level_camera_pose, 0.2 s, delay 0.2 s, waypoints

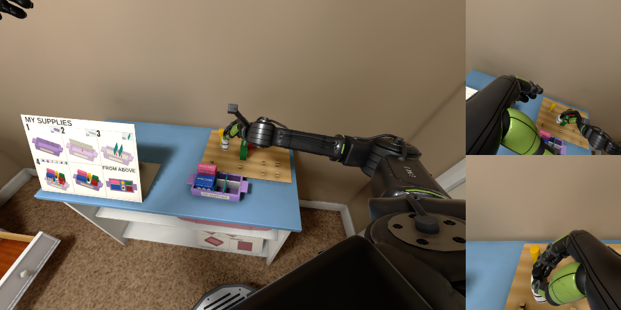R -22 474 525, -64 73 22, 33 0 95, 9, tips 15 34 124, 24 59 126, 6 58 125, -10 42 56, -22 41 51. L -253 32 263, 75 62 22, 36 -11 -93, 96, tips 15 12 123, 21 -106 124, 4 -106 125, -13 -107 122, -28 -104 102. Base. Head -25 48. Camera 1422, 0 75 67, 100 0 0
R495618381436573522533500595009t500500500i500500500m500500500r500500500l500500500 L437508316575562522536489407096t500500500i500500500m500500500r500500500l500500500 B500500500 E500500

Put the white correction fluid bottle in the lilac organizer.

R490619357436574522532500595000t503514496i498491497m499494498r501499500 B499500500
